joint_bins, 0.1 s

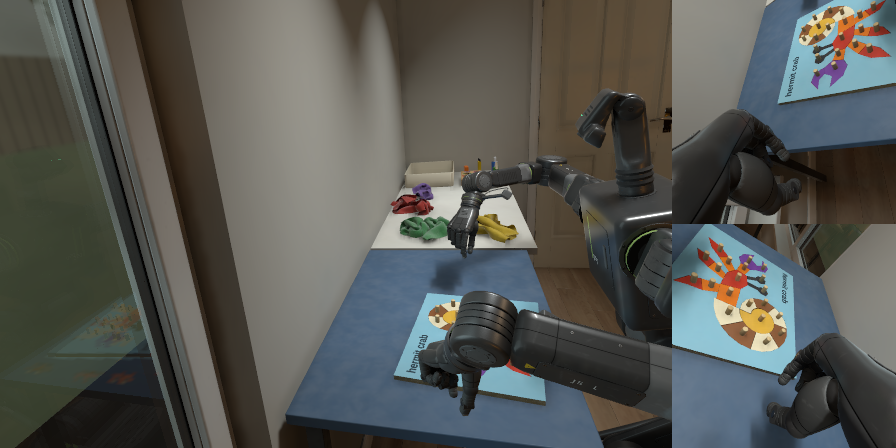R joints 124 83 -109 124 113 -57 -29, 393 -256 125, 1 4 -100, 43 90 4, 12, tips 15 28 124, 15 66 125, 7 44 74, -10 40 66, -21 39 60. L joints 115 89 -94 98 122 -78 -54, 418 419 153, 0 0 -100, -45 89 0, 12, tips 15 -27 124, 16 -66 125, 7 -44 74, -10 -40 66, -22 -39 60. Torso joints 175. Base. Camera 407 981 639, 29 -91 -30, -96 -27 -11

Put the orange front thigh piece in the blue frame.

127 134 133 114 135 116 112 32 128 128 128 128 128 128 128 128 128 128 128 128 128 128 128 128 128 128 128 128 128 128 32 128 128 128 128 128 128 128 128 128 128 128 128 128 128 128 128 128 128 128
